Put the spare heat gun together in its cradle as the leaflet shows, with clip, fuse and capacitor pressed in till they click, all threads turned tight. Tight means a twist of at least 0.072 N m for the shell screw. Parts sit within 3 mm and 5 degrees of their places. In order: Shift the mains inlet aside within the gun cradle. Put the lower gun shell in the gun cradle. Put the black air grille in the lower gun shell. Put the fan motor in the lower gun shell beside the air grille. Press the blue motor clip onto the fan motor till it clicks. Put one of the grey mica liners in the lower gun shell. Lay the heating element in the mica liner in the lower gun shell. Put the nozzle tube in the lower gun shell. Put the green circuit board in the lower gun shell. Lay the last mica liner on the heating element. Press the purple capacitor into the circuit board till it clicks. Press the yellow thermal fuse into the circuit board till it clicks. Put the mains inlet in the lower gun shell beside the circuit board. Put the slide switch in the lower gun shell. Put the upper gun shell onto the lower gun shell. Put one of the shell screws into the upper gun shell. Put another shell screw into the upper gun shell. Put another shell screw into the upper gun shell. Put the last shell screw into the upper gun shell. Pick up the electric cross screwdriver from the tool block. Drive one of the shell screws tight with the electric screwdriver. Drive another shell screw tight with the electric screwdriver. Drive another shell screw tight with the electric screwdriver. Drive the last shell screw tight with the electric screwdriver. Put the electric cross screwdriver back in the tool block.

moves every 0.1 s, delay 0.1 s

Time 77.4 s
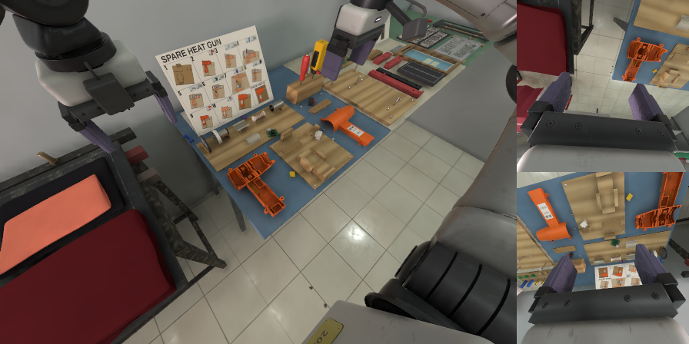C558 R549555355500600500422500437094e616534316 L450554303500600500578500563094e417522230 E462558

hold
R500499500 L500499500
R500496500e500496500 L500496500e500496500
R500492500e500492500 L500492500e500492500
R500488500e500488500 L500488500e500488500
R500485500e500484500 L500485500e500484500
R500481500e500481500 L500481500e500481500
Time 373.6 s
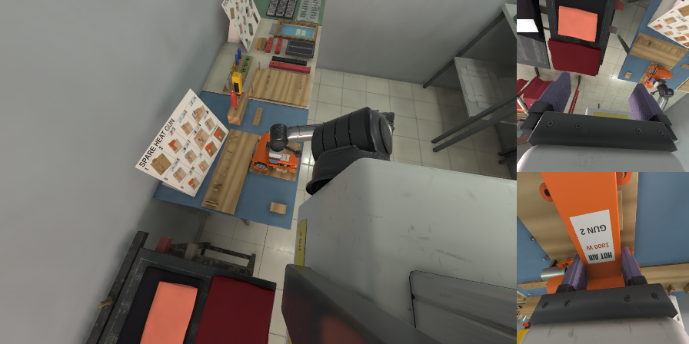C569 R520693345500600500479500402052e597622338 L423551219500600500516500599094e445521141 E420569

R501504500
R501505500
R500505500
R500505500
R500505500
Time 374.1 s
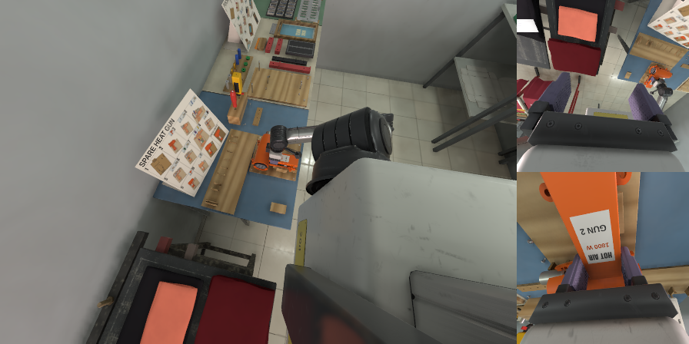C569 R520696345500600500479500402052e597623337 L423551219500600500516500599094e445521141 E420569

R500505500
R500505500
R500505500
R500505500
R500505500
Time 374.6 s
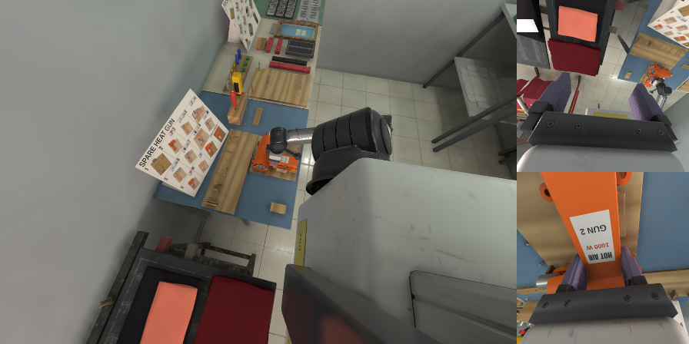C569 R520698345500600500479500402052e596624337 L423551219500600500516500599094e445521141 E420569

R500505500
R500505500
R500505500
R499504500
R500503500
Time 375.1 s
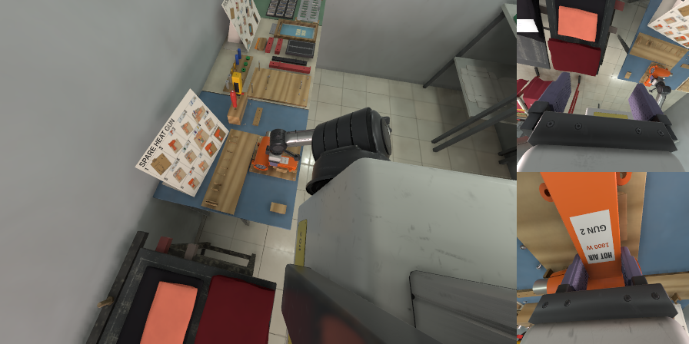C569 R520701345500600500479500402052e596626336 L423551219500600500516500599094e445521141 E420569

hold
R501501500
hold
hold
R500500500500500500500
hold
hold
hold
R500500500500500500510
R500500500500500500507
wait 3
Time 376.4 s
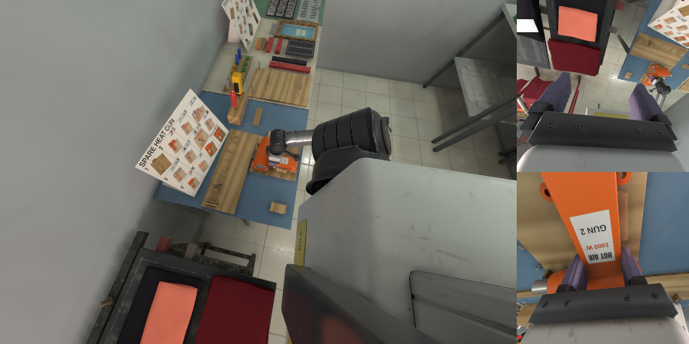C569 R520702345500600500479500402052e595626336 L423551219500600500516500599094e445521141 E420569

hold
hold
hold
R500491500
R500480501500499500500
R501472506500496500500
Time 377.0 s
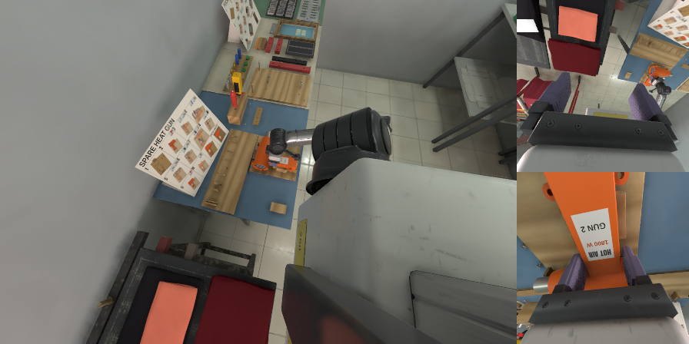C569 R520699345500600500479500402059e596625336 L423551219500600500516500599094e445521141 E420569

R501470513500491500486
R501481527500481500500
R501495540500472500500
R502502546500469500500
R502503547500468500500
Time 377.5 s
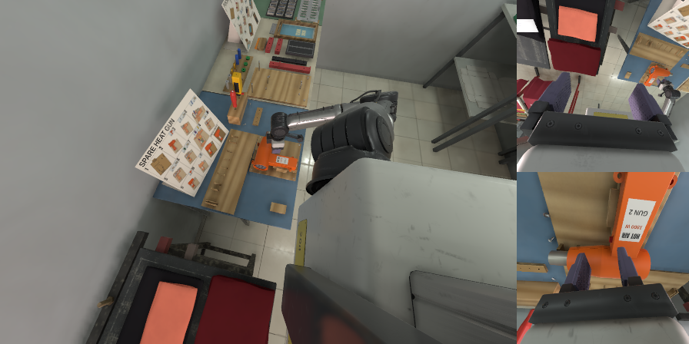C569 R520690359500600500512500401045e596612349 L423551219500600500516500599094e445521141 E420569

R502506546500468500500
R502508547500467500500
R502511546500467500500e479485521
R502513543501469500500
R502519533501476500500
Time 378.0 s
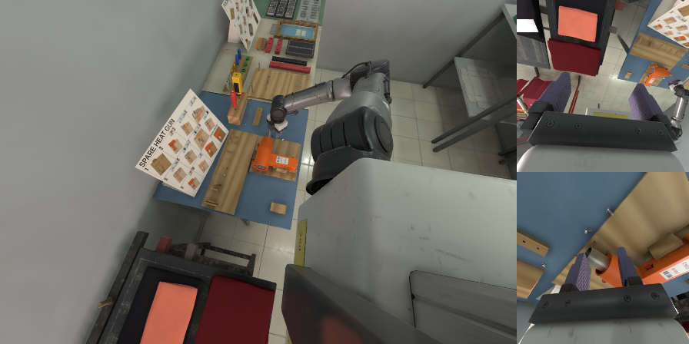C569 R521694384500600500567500426045e585600364 L423551219500600500516500599094e445521141 E420569

R501523523500484500500
R501522511500492500500
R500516503
R501511499
R500506500
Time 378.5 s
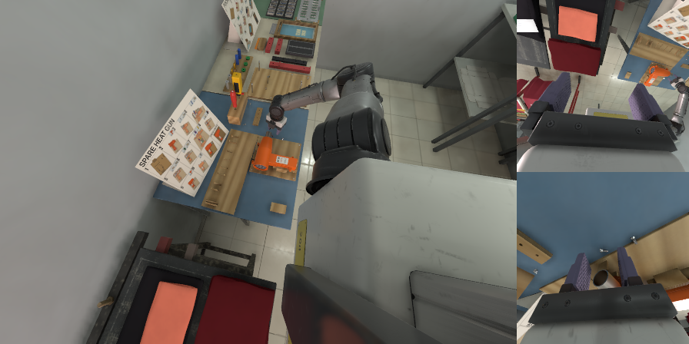C569 R522704392500600500581500441045e577604366 L423551219500600500516500599094e445521141 E420569

R500503500
hold
hold
hold
R500507501500499500482
R500515501
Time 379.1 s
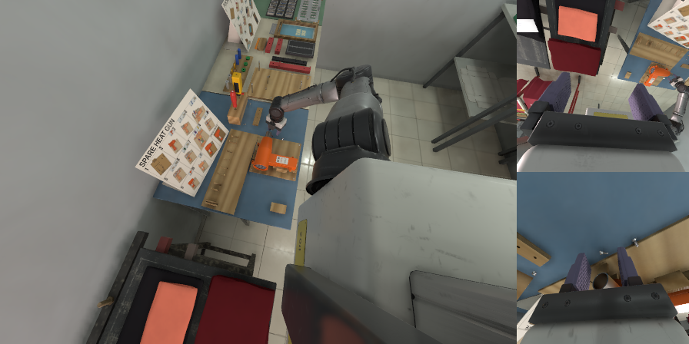C569 R522706392500600500581500441045e577605366 L423551219500600500516500599094e445521141 E420569

R500517501
R500514501
R500511501
R500510499
R500508500
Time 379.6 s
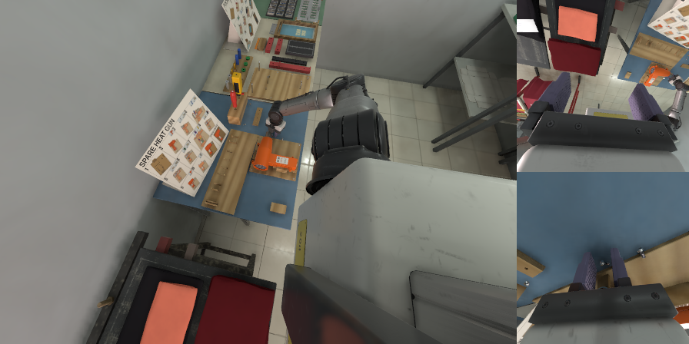C569 R522713393500600500581500442027e574612363 L423551219500600500516500599094e445521141 E420569

R500505500500499500500
R500502500
hold
hold
R500500500500500500474
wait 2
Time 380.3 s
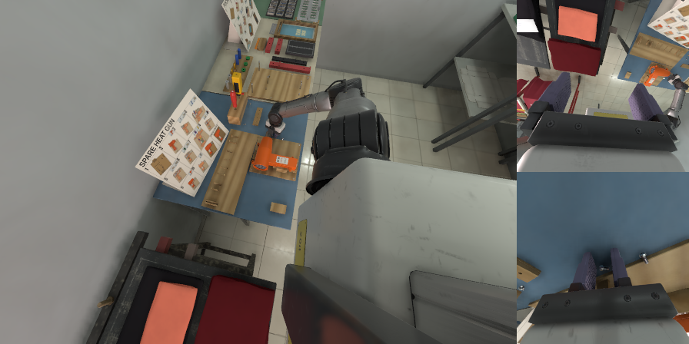C569 R522716393500600500582500442027e573614363 L423551219500600500516500599094e445521141 E420569

hold
hold
hold
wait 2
R500491500
R501481499
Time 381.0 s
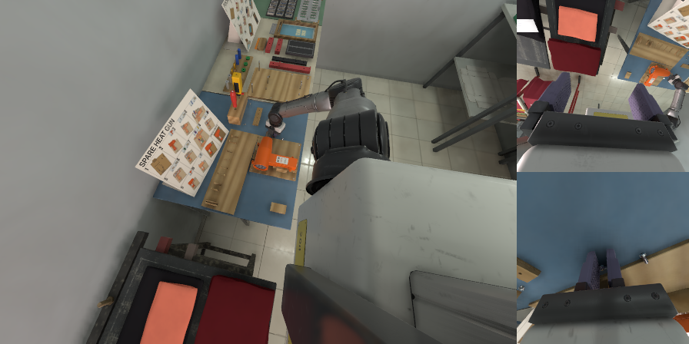C569 R522716393500600500582500442015e573614363 L423551219500600500516500599094e445521141 E420569

R507476493
R515478483
R525490471
R531502465e529491487
R531507465
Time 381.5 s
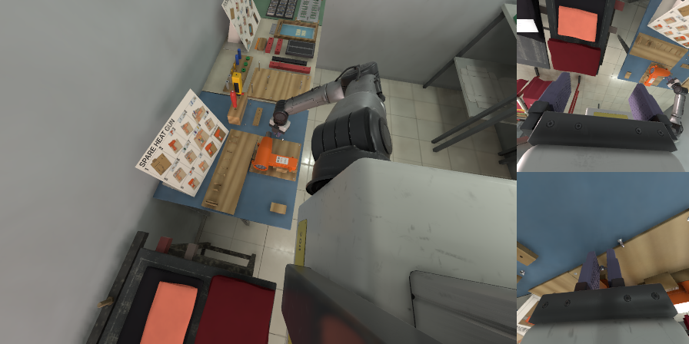C569 R528706386500600500582500442015e582602365 L423551219500600500516500599094e445521141 E420569

R526506470
R517507480
R509509489
R503508495
R501505499
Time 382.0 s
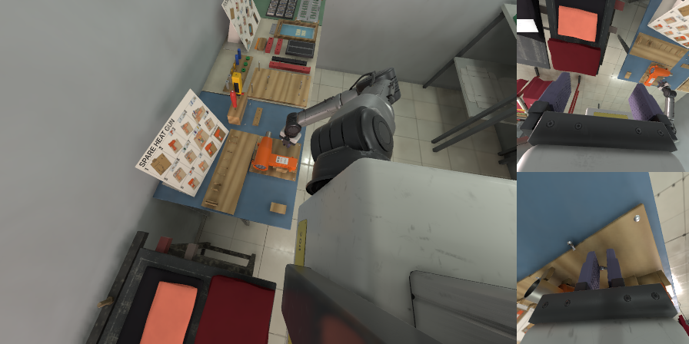C569 R540710373500600500582500442015e592603358 L423551219500600500516500599094e445521141 E420569

R501503500
hold
hold
hold
hold
R499501500498501500500
